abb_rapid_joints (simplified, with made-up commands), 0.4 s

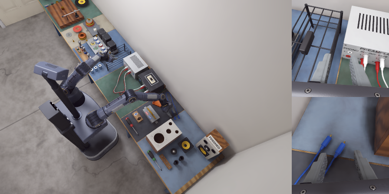R joints 8 68 -35 49 137 -46 94, 636 -571 56, 9 -74 -67, -99 -12 0, 47. L joints 123 -53 103 108 100 27 99, 597 201 207, 74 0 -67, 0 -100 0, 33. Torso joints 530. Base. Camera -70 -846 1779, 34 30 -89, 72 -69 4
T_ROB_R: MoveAbsJ [7.6,68.4,-35.0,48.7,136.7,-46.3,93.8], v10, fine, tool0;
T_ROB_R: g_MoveTo 46.7;
T_ROB_L: MoveAbsJ [123.4,-52.9,102.7,108.2,99.6,27.4,98.7], v10, fine, tool0;
T_ROB_L: g_MoveTo 32.7;
Set_torso [530.1];
Set_base [0.0,0.0,0.0];

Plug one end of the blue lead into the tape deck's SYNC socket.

T_ROB_R: MoveAbsJ [8.0,68.8,-35.0,48.2,136.6,-46.1,93.8], v10, fine, tool0;
T_ROB_L: MoveAbsJ [123.5,-53.0,102.7,108.2,99.5,27.4,98.8], v10, fine, tool0;
